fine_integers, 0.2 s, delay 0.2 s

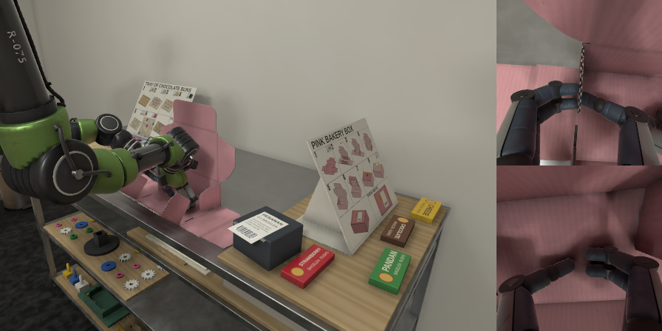R 494 -19 0, 21 1 -98, 3 -100 0, 13, tips 0 -14 125, 12 16 130, -12 15 126. L 524 117 38, 59 1 -81, 2 -100 0, 0, tips 0 7 128, 12 -8 130, -12 -8 130. Base. Camera -11 -745 463, 69 63 -35, 68 -73 2
49403,-1906,44,-31199,-487,-3313,1278,0,-1411,12523,1152,1640,13008,-1151,1515,12566,52373,11725,3785,-29777,-349,-9786,0,0,741,12844,1152,-794,13026,-1151,-758,13033,0,0,0

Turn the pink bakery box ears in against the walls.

49241,-2005,2054,-30919,-435,-3228,1680,0,-1788,12839,1151,1723,13007,-1151,1710,12966,52483,11728,3121,-29804,-321,-9687,0,0,112,12407,1152,-288,12895,-1151,-196,12714,13,11,1
